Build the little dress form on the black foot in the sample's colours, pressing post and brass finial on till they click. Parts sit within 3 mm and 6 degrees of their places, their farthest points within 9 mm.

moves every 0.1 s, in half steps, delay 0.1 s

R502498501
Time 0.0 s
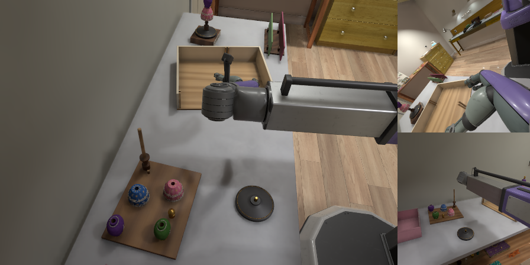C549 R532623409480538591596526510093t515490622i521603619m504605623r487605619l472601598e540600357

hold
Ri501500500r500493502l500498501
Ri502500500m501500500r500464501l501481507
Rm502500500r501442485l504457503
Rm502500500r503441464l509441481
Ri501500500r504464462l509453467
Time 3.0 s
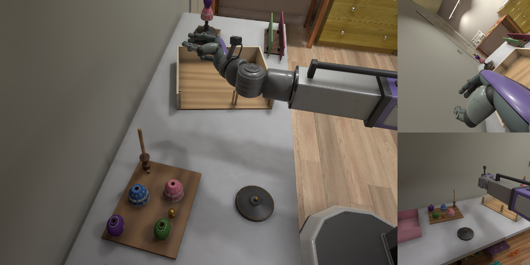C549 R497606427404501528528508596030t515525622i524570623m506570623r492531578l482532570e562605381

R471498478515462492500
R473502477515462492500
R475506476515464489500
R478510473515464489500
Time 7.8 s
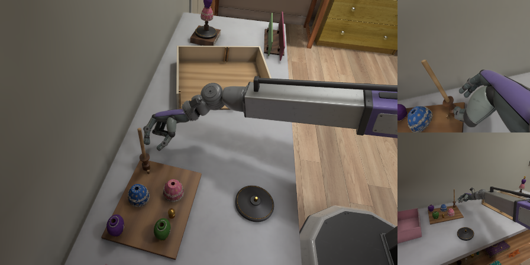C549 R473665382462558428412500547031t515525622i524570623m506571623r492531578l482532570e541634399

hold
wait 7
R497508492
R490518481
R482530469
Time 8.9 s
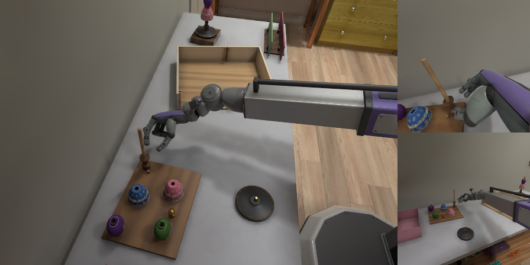C549 R472667381462558428412500547031t515525622i524570623m506571623r492531578l482532570e540635398

R480536462t500503500i500498500m500499500
R481534463t500506500i500495500m500495500
R486524473t500509500i500492500m500492500
R493512484t500511500i500490499m500490500
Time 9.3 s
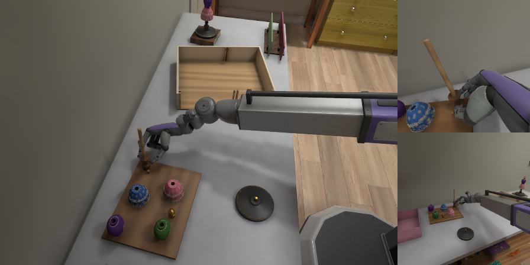C549 R468673375462558428412500547023t515529622i524567623m506567623r492531578l482532570e537640393

Rt500505500i500494499m500495500
Rt500499499i500496499m500501500
Rt500504498i500501500m500498499
Rt501510496i499499500m500495498r500500497l501500498
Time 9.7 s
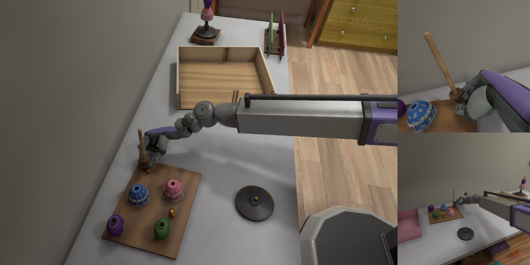C549 R467674373462558428412500547015t515532622i524560622m506563623r492531578l482532570e535642391

Rt501514495i499497499m500493497r500499496l502499496
Rt501511496i499495499r500499496
Rm500497499r500499496l502500496
Rm500499500r500499496l502500496
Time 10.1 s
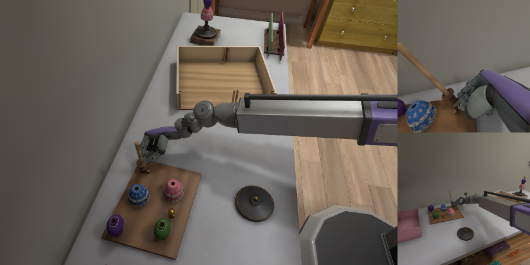C549 R467674373462558428412500547000t516545618i523557622m506556620r492530574l483531566e535642391

Rt499492504i501504501m500503503r499501504l499501505
Rt499493504i501500500m500501502
Rt499497502i500501500m500501501
Rt499498501l500501502
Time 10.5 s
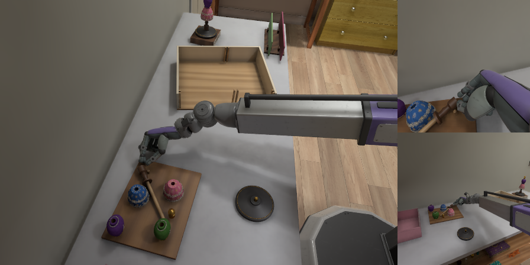C549 R467674373462558428412500547004t515539621i524558622m506558622r491531578l482531569e535642391

Rt500501500i500503501
Rt500505498i500500501m500498499r500500498l501500499
Rt501510496i500497499m500496498r501499496l502499496
R503488503t501506497i500497499m500497499r501499497l501500497
R505472507t500495501i500503501m500505501r500499499l501500500
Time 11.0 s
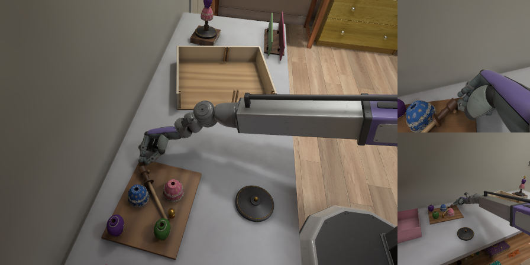C549 R467674373462558428412500547000t516545619i523558622m506555621r491531576l482531567e536641391

R508460506507498501500t499484503i500509502m500511502r500501502l500501502
R507460501519492503500t499482503i500510501m500512501
R505466494529488503500i500507500l500501502
R505478488533486504500i500503500m500504500l500501502
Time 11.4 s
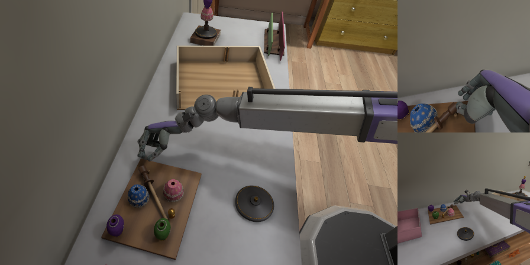C549 R468668374463563432410496544022t515530622i523567623m506566623r492531577l482532568e536634391

R505488485536486504500t500498500
R505492485537486506500
R506492484537486506500l500500501
R506494484537486506500
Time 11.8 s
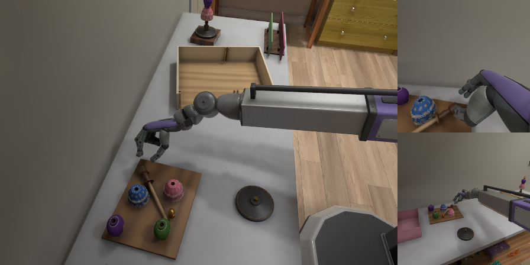C549 R469666372467576444407485534027t515527622i523568623m506569623r492532578l482533570e536630387

R506494484537484506500
R503494484536484504500
R504492483536486504500
R506492484537486506500
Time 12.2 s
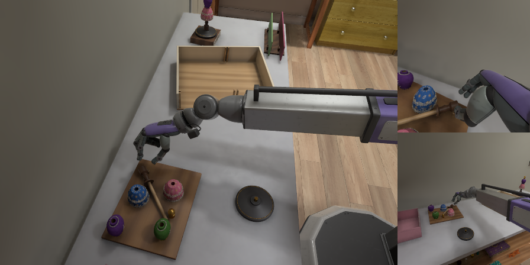C549 R470666369469587462405474518027t515527622i523568623m506569623r492532578l482532570e536627381

R506492484537486506500
R504494483536486504500
R506496481536486504500
R506496484537486506500
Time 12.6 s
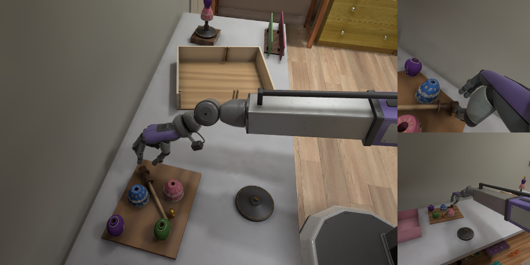C549 R470665367469593482405468502027t515527622i523568623m506569623r492532578l482532570e537624374

R507496482537484506500
R506496484537484506500
R507496485536486504500
R506496484536486504500
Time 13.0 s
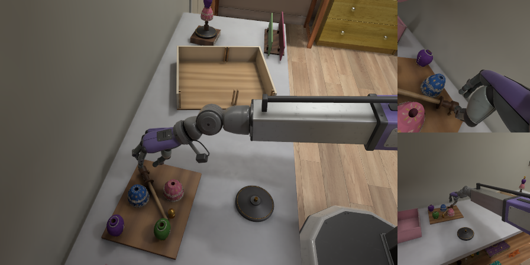C549 R471665364466594503407467483027t515527622i523568623m506569623r492532578l482532570e538623367

R507496482537486506500
R507496482539486504500
R506496484536486504500
R506496487533486504500
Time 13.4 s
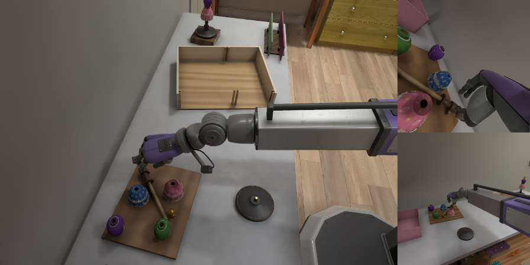C549 R472665361462589524411471466027t515527622i523568623m506569623r492532578l482532570e540623360

R508498488529488503500
R506498490523492504500
R504498495514494502500
hold
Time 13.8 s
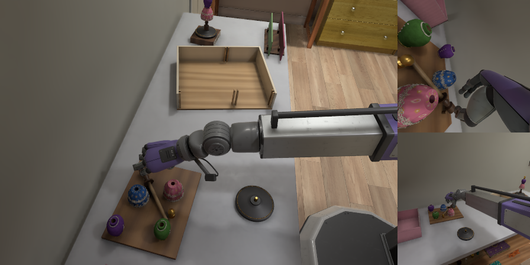C549 R472664359457582538415477453027t515527622i523568623m506569623r492532578l482532570e542623355

hold
hold
hold
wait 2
R496512505
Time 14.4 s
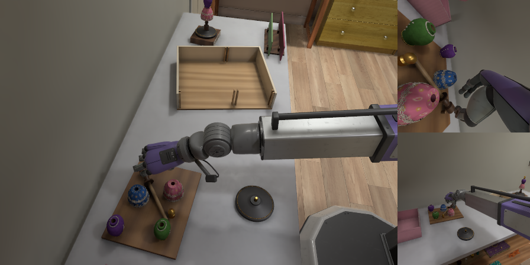C549 R472664359456581540415478452027t515527622i523568623m506569623r492532578l482532570e542624354

R489530507
R484544510
R482546511
R485542511
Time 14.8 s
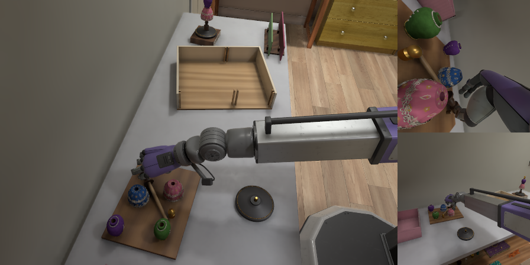C549 R469672360456581540415478452027t515527622i523568623m506569623r492532578l482532570e538630355

R489532509
R495518506
hold
hold
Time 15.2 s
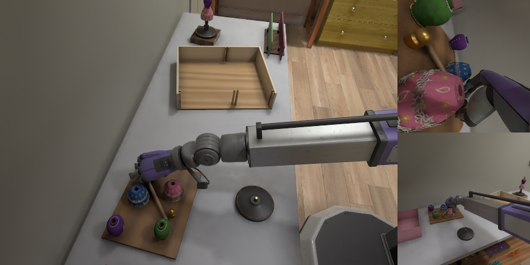C549 R468677362456581539415478452027t515527622i523568623m506569623r492532578l482532570e536635357

Rt500501500i500496500m500499500
Rt500505500i500493499m500495500
Rt500508500i500492499m500492500
Rt500499500m500490500
Rt500497500m500501500
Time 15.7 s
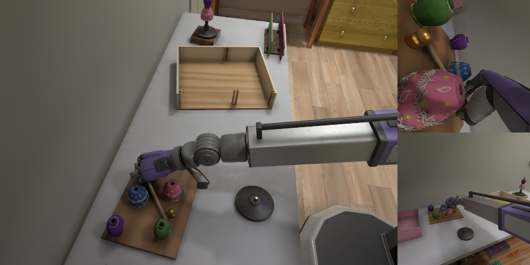C549 R468677361456581539415478452019t515530622i523562623m506565623r492532578l482532570e536635356

Ri500497499m500502499
Rt500507499i500499500m500497499
Rt501512497i500499499m500493498r500499497l501499498
Rt500502500i500504501m500499500r499500500l500500501
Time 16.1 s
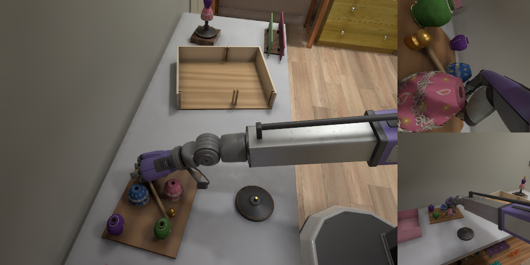C549 R467677361456581539415478452015t515530622i523558622m506562623r492532578l482532570e536635356

Ri500503501m500501500
Rt500504499m500497499l500500501
Rt500509497i500498499m500494498r500499496l501500497
Rt501513496i499496499m499492497l502499496
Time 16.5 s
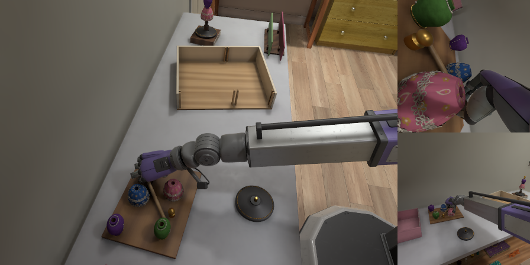C549 R467677361456581539415478452017t515531622i523562623m506563623r491532578l481532570e536635356

Rt500511496r501499496l502500496
Rt500510497r500499496l502500496
Ri500497499m500492497r500499496l501500496
Rr500499496l501499496
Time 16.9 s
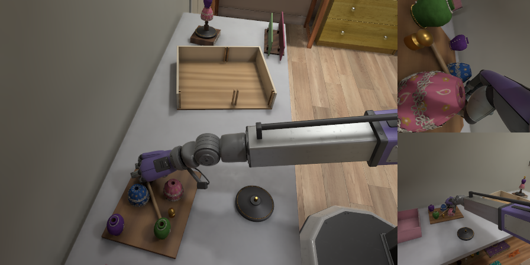C549 R467677361456581540415478452013t516533621i523560622m506563623r492530574l483532565e536635356

Rr500499496l501499496
Rr500499496l501500496
Rr500499496
Rr500500496l500500498
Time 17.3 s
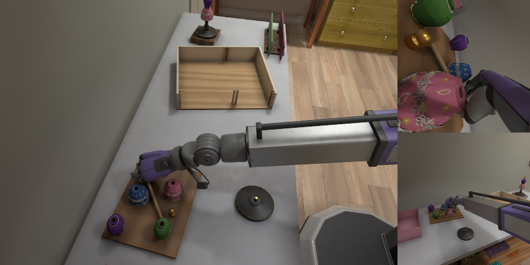C549 R467677361456581540415478452013t516533621i523559622m506562623r492529568l484531558e536635356

Rr500500496
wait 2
R502480504t499510497r500500497
R502460507
R500434516499502502500
R503420521497504500500
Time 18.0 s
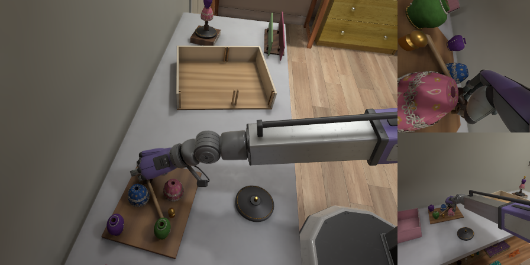C549 R467674362456581540415478452013t516533622i523559622m506562623r492528565l483531557e536632357

R518432518487508500500
R536456513476514498500
R552480507470518495500
R558490502467520496500
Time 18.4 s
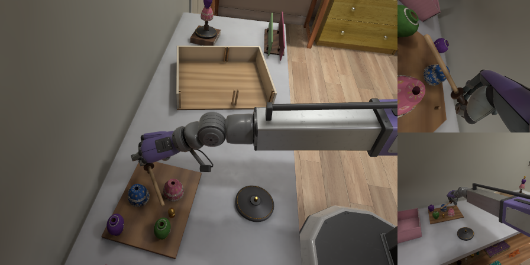C549 R471662365459584535413475458013t515533622i523559622m506562623r492528564l483531557e540621360

R562496501465520494500
R564500502464518493500
R564500502463516494500
R565500500461514493500
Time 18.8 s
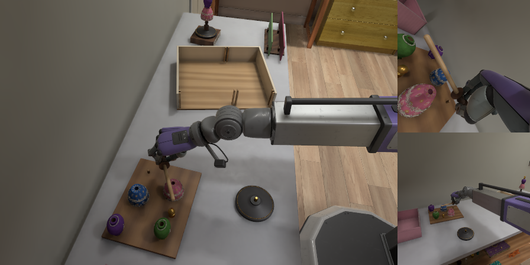C549 R484661365467593516407470480013t515533622i523559622m506562623r492528564l483531557e553618363

R567498502462512492500
R568498500462508492500
R568500503462508492500
R568502503461506490500
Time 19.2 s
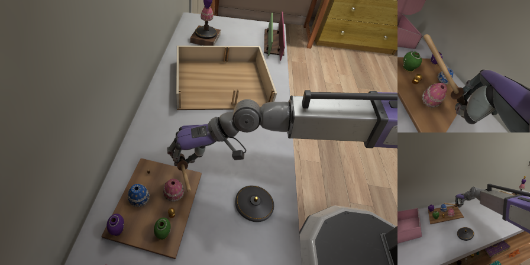C549 R498662364472596494404472495013t515533622i523559622m506562623r492528564l483531557e564618369

R570502502461504490500
R570502502461502490500
R570502502461500490500
R568502503461496490500
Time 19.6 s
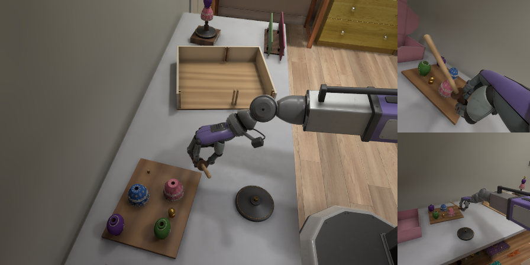C549 R510662363477593472403477504013t515533622i523559622m506562623r492528564l483531557e573619374

R568502503461494490500
R568504503460494492500
R567506502462492492500
R565506500462490492500
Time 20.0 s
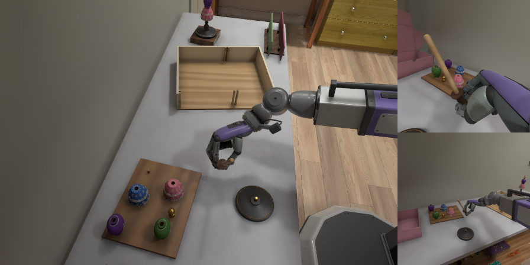C549 R524662363483583447401484506013t515533622i523559622m506562623r492528564l483531557e583622383

R564504502462488492500
R562506501462488492500
R560506501464488493500
R554506501468488494500
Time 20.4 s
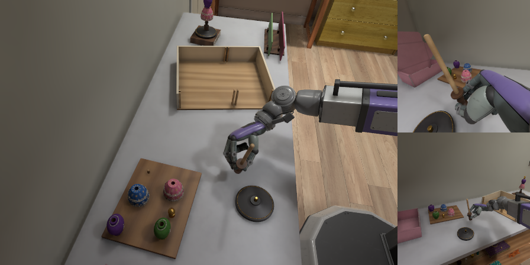C549 R537663362492567426400491503013t515533622i523559622m506562623r492528564l483531557e591628391

R543504502474488496500
R528502501481490497500t499510496i500499500m500492497
R516502500
R506500500
